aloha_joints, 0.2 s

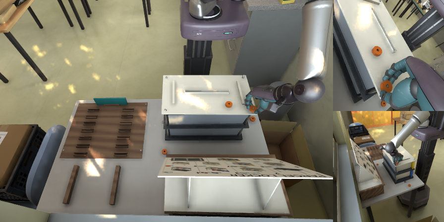R joints -57 70 -40 83 -147 -79 -28, 415 187 257, 0 0 -100, -82 -58 0, 19, tips 16 30 124, 24 63 125, 6 65 125, -10 43 56, -22 42 51. Torso joints 929. Base. Camera 887 -115 917, -57 -7 -82, -3 100 -6
[-0.996, 1.216, -0.703, 1.457, -2.571, -1.383, -0.487, 0.20, 0.016, 0.030, 0.124, 0.024, 0.063, 0.125, 0.006, 0.065, 0.125, -0.010, 0.043, 0.056, -0.022, 0.042, 0.051, 0.929, 0.000, 0.000, 0.000]

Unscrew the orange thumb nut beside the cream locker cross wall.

[-1.021, 1.221, -0.722, 1.461, -2.573, -1.381, -0.516, 0.04, 0.014, 0.048, 0.118, 0.023, 0.056, 0.123, 0.006, 0.056, 0.122, -0.011, 0.042, 0.056, -0.022, 0.042, 0.051, 0.928, 0.000, 0.000, 0.000]
